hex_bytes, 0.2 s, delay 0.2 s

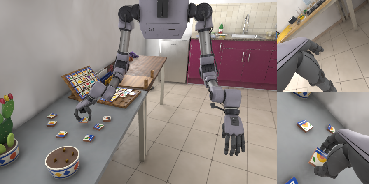R -344 627 996, 1 100 0, -100 1 1, 43, tips 15 17 124, 23 75 126, 5 75 125, -11 40 61, -27 38 55. L 396 592 704, 0 100 0, 20 0 98, 96, tips 15 12 123, 26 -105 124, 5 -106 125, -16 -106 122, -40 -102 103. Base. Camera 676, -1 41 91, 100 2 0

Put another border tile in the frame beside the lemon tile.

7FA7FD7EA800800800B378008008008008008008008008007FF80D7EA7FF8027F2800800800800800800000800800800800800800800800800800800800800800800800800800
